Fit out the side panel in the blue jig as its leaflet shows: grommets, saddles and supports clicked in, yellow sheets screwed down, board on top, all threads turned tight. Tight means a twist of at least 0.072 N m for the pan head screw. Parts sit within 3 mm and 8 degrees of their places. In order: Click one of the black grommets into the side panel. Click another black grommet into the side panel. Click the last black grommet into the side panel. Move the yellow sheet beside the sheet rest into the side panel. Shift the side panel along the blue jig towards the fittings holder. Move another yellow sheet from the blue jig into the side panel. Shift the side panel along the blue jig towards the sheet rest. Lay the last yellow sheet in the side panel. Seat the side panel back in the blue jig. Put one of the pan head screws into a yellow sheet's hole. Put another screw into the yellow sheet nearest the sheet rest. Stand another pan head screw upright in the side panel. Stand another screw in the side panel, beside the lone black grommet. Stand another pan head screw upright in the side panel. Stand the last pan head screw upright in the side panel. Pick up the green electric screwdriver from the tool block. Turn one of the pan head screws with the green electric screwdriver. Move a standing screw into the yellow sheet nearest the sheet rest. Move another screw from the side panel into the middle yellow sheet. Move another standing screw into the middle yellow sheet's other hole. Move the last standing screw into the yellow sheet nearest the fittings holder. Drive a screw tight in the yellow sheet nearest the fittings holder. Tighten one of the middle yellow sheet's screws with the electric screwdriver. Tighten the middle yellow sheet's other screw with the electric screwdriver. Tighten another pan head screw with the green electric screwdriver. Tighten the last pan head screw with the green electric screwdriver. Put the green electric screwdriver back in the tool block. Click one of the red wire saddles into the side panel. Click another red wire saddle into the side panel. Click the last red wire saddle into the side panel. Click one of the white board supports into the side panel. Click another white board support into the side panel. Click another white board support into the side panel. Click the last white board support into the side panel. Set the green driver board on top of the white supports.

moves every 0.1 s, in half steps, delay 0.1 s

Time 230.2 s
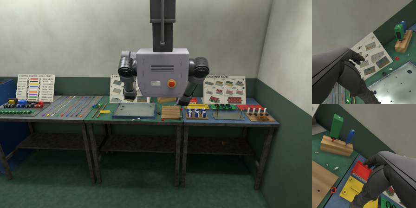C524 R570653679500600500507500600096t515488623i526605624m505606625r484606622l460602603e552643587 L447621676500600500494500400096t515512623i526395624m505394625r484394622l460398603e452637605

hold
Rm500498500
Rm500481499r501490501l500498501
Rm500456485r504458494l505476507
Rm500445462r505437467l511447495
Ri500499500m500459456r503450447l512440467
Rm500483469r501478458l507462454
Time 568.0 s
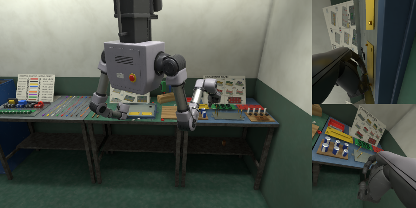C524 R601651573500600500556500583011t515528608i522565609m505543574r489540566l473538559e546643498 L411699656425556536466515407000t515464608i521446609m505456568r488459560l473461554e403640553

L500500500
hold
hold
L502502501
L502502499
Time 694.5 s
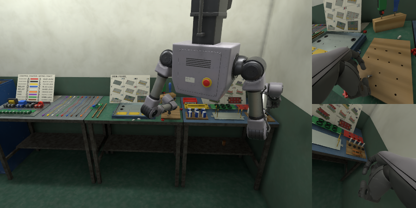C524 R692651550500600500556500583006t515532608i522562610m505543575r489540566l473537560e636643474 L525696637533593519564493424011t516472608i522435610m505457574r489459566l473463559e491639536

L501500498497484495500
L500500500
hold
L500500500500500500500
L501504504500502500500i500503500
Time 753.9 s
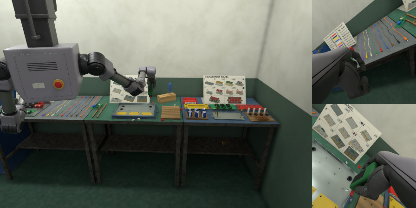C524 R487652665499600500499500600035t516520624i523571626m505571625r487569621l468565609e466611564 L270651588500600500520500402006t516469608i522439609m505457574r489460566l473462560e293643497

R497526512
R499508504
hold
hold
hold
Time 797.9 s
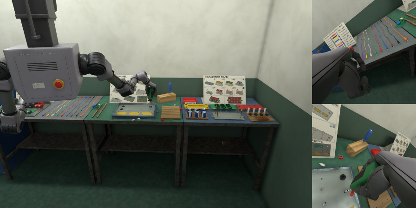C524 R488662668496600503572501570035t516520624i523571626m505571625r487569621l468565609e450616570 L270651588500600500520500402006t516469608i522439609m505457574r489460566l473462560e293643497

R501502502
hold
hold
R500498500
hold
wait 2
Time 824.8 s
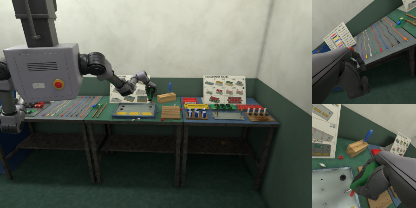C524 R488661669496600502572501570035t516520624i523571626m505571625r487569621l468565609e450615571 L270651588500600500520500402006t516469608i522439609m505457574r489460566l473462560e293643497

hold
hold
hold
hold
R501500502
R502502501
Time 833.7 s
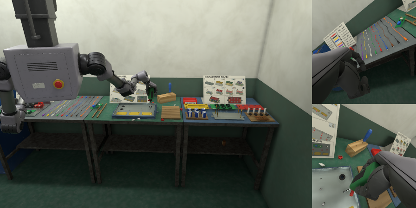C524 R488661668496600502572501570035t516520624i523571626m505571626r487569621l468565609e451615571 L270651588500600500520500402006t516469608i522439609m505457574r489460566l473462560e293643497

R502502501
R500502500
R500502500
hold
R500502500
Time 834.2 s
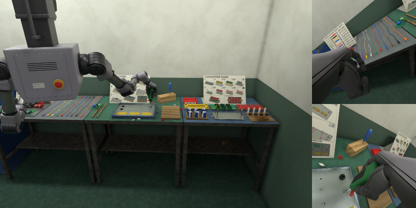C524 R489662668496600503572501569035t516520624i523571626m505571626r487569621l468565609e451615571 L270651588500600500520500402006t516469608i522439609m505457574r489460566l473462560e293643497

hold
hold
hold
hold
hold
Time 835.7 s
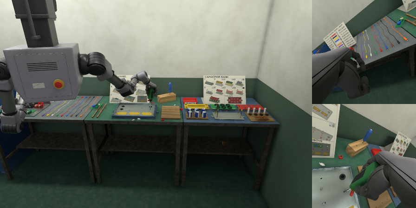C524 R488662668496600502572501570035t516520624i523571626m505571626r487569621l468565609e451616570 L270651588500600500520500402006t516469608i522439609m505457574r489460566l473462560e293643497

hold
hold
hold
hold
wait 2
R502498501
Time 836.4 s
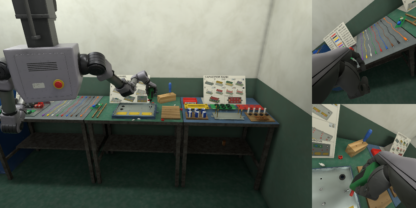C524 R488661668496600503572501570035t516520624i523571626m505571626r487569621l468565609e451616570 L270651588500600500520500402006t516469608i522439609m505457574r489460566l473462560e293643497

R500500500
R501502498
hold
R502502501
hold
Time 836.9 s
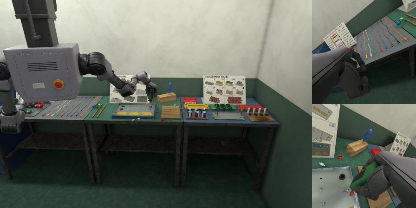C524 R488662668496600503572501570035t516520624i523571626m505571626r487569621l468565609e451616570 L270651588500600500520500402006t516469608i522439609m505457574r489460566l473462560e293643497

R500502500
hold
hold
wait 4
R500500500
hold
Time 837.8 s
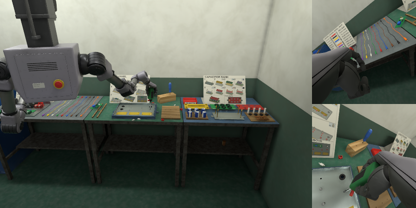C524 R488662668496600503572501570035t516520624i523571626m505571626r487569621l468565609e451616570 L271651588500600500520500402006t516469608i522439609m505457574r489460566l473462560e293643497

hold
hold
R500498500
R500496500
R500494500
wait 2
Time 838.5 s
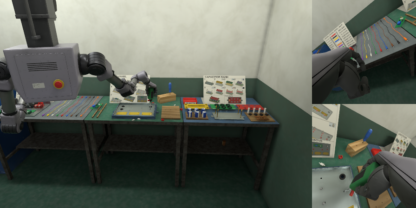C524 R488662667496600502572501569035t516520624i523571626m505571626r487569621l468565609e451616570 L270651588500600500520500402006t516469608i522439609m505457574r489460566l473462560e293643497

R500496500
hold
hold
R499498502
hold
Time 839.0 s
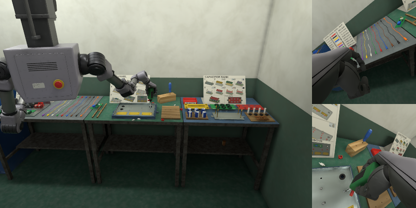C524 R488661667496600503572501569035t516520624i523571626m505571626r487569621l468565609e451616570 L270651588500600500520500402006t516469608i522439609m505457574r489460566l473462560e293643497

hold
hold
R499500502
hold
R500500500
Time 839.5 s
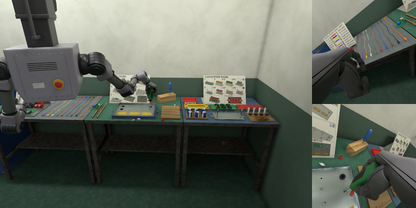C524 R488662668496600503572501570035t516520624i523571626m505571626r487569621l468565609e451616570 L270651588500600500520500402006t516469608i522439609m505457574r489460566l473462560e293643497

R500502500
R500504500
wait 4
R499502498
hold
hold
R500500500
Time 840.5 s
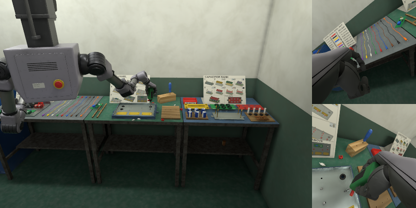C524 R488662668496600503572501569035t516520624i523571626m505571626r487569621l468565609e451616570 L271651588500600500520500402006t516469608i522439609m505457574r489460566l473462560e293643497

hold
hold
hold
R500498500
hold
R500496500
hold
R499496502
hold
hold
R499496502
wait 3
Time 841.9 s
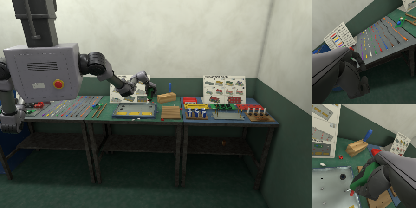C524 R487661668496600503572501570035t516520624i523571626m505571626r487569621l468565609e450616570 L270651588500600500520500402006t516469608i522439609m505457574r489460566l473462560e293643497

R500498500
R500500500
R500502500
R500502500
R500502500
R500504500
hold
R498502499
hold
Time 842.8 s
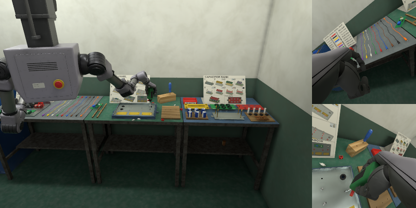C524 R487662668496600503572501570035t516520624i523571626m505571625r487569621l468565609e450616570 L271651588500600500520500402006t516469608i522439609m505457574r489460566l473462560e293643497

hold
hold
hold
R501500498
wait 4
R500498500
hold
R499496502
hold
hold
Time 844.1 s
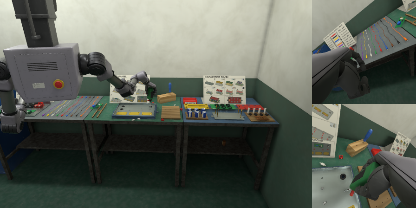C524 R487662667496600503572501569035t516520624i523571626m505571626r487569621l468565609e450616570 L270651588500600500520500402006t516469608i522439609m505457574r489460566l473462560e293643497

hold
R500498500
hold
R500496500
hold
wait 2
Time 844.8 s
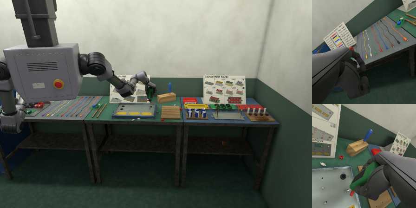C524 R487661667496600503572501570035t516520624i523571626m505571626r487569621l468565609e450616570 L270651588500600500520500402006t516469608i522439609m505457574r489460566l473462560e293643497

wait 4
R502494501
R502490501
R502486501
R500482500
R500480500
R502482501
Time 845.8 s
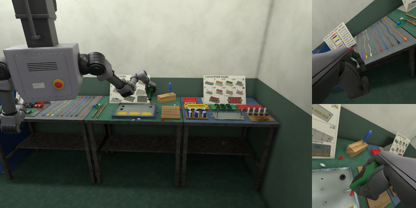C524 R487659667496600503572501569035t516520624i523571626m505571626r487569621l468565609e451616570 L270651588500600500520500402006t516469608i522439609m505457574r489460566l473462560e293643497

R502488501
hold
hold
R497504503499500498500
R494508507497500495500
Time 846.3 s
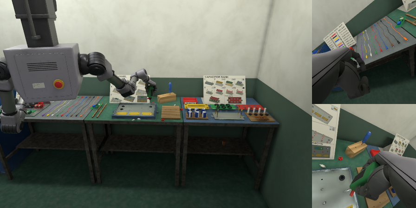C524 R487657667496600503572501569035t516520624i523571626m505571626r487569621l468565609e451616570 L270651588500600500520500402006t516469608i522439609m505457574r489460566l473462560e293643497

R492510508495500495500
R494510507497500495500
R497508503
R500508500
hold
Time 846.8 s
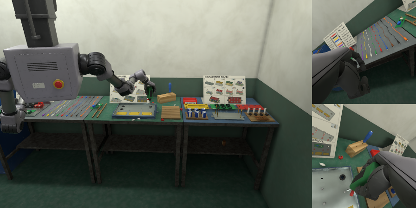C524 R486660669500600500572500570035t516520624i523571626m505571626r487569621l468565609e448615572 L270651588500600500520500402006t516469608i522439609m505457574r489460566l473462560e293643497

hold
hold
R500500500
R500502500
R500502500
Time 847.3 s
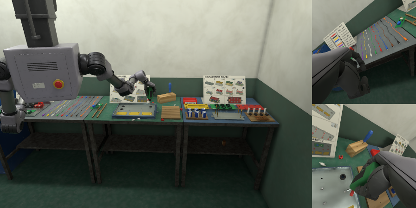C524 R486661669500600500572500569035t516520624i523571626m505571626r487569621l468565609e448615572 L270651588500600500520500402006t516469608i522439609m505457574r489460566l473462560e293643497

R500502500
R501502498
R501502498
R502502501
R500504500
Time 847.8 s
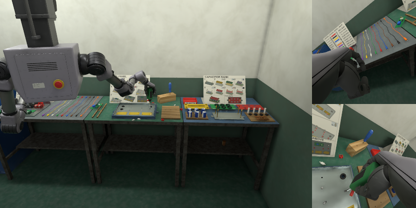C524 R486662668500600500572500569035t516520624i523571626m505571625r487569621l468565609e448616571 L270651588500600500520500402006t516469608i522439609m505457574r489460566l473462560e293643497

R500504500
hold
hold
hold
hold
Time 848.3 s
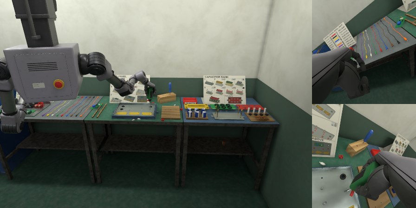C524 R486662669500600500572500570035t516520624i523571626m505571625r487569621l468565609e448616572 L271651588500600500520500402006t516469608i522439609m505457574r489460566l473462560e293643497

hold
hold
R498504499498492499500
R496504499498478499500
R497502497500468500500
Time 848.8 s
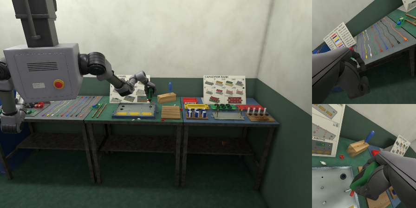C524 R486662669500600500570500571035t516520624i523571626m505571625r487569621l468565609e448616572 L271651588500600500520500402006t516469608i522439609m505457574r489460566l473462560e293643497

R499502496500466500500
R499502498500466500500
R500502500499466502500
R501502498499466502500
R499502498500466500500
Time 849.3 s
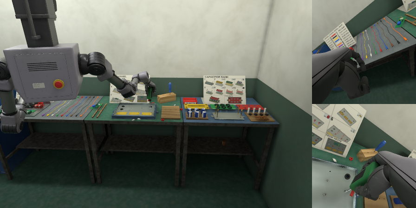C524 R485662668500600500544500590035t516520624i523571626m505571625r487569621l468565609e454617568 L270651588500600500520500402006t516469608i522439609m505457574r489460566l473462560e293643497

R499502498500466500500
R500502500499466502500
R502502499499466502500
R499502496502468501500
R499500496502476501500
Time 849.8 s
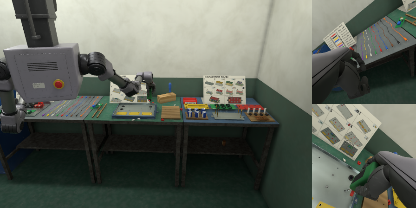C524 R485662668500600499509501600035t516520624i523571626m505571625r487569621l468565609e459614567 L271651588500600500520500402006t516469608i522439609m505457574r489460566l473462560e293643497

R499500498500488500500
hold
hold
hold
R500496500
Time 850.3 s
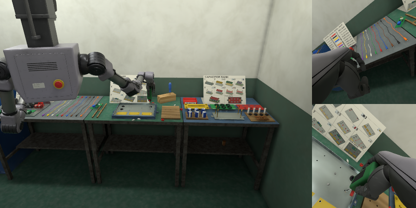C524 R485662668500600500501500600035t516520624i523571626m505571625r487569621l468565609e461613567 L270651588500600500520500402006t516469608i522439609m505457574r489460566l473462560e293643497

R499492502
R499486502
R499478502
R502478501
R502480501
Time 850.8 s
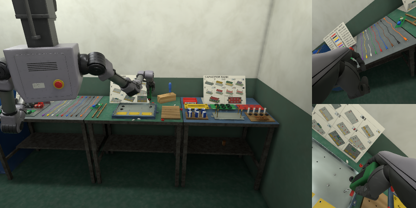C524 R485659667500600500501500600035t516520624i523571626m505571626r487569621l468565609e461613566 L270651588500600500520500402006t516469608i522439609m505457574r489460566l473462560e293643497

R499486502
R499492502
hold
hold
R502506501
R502512501
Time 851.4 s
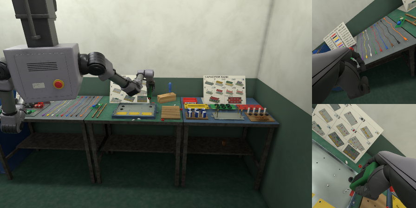C524 R485657668500600500501500600035t516520624i523571626m505571626r487569621l468565609e462613566 L270651588500600500520500402006t516469608i522439609m505457574r489460566l473462560e293643497

R501512502
R502508501502500501500
R502508499
R502506499
R502502501
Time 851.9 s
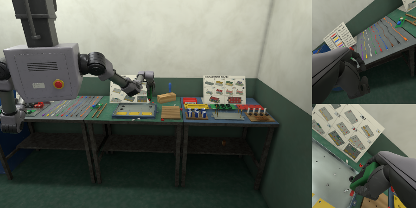C524 R485660667500600500501500600035t516520624i523571626m505571626r487569621l468565609e461613566 L270651588500600500520500402006t516469608i522439609m505457574r489460566l473462560e293643497

R501498502500500500500
hold
hold
hold
R500502500
R500506500
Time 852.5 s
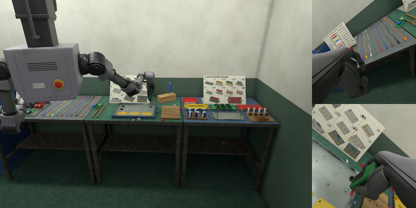C524 R486661667500600500501500600035t516520624i523571626m505571626r487569621l468565609e461613566 L270651588500600500520500402006t516469608i522439609m505457574r489460566l473462560e293643497

R499510498
R499510498
R499512496
R497512495
hold
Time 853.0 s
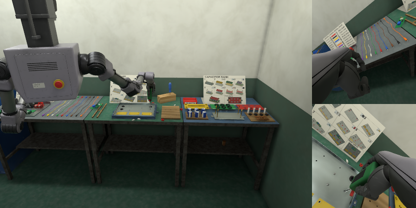C524 R486662668500600501501499600035t516520624i523571626m505571625r487569621l468565609e461614566 L271651588500600500520500402006t516469608i522439609m505457574r489460566l473462560e293643497

hold
hold
hold
hold
hold
